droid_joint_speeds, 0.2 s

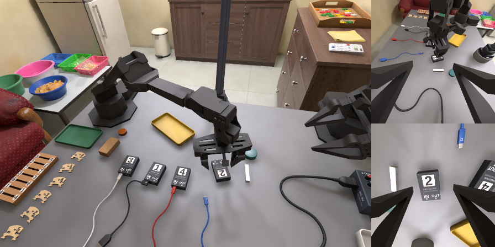R joints 62 52 38 2 93 -136, 314 34 63, -5 -2 -100, 31 -95 0, 66. L joints 16 -11 115 57 70 88, 337 225 240, -2 -81 -59, -100 0 3, 66. Camera 673 42 563, -71 -20 -68, -21 97 -7

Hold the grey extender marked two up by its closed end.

[-0.09, 0.00, 0.15, 0.29, -0.23, 0.31, 0.00, 0.00, 0.00, 0.00, 0.00, 0.00, 0.00, 0.00]
